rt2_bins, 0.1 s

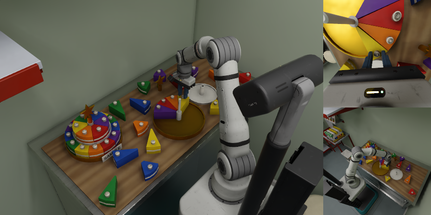R 514 -239 993, -2 1 -100, 100 1 -2, 26. Base. Camera -180 646 1941, 51 -53 -68, -72 -69 0

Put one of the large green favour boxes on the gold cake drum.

0 134 135 132 128 128 121 174 128 128 128
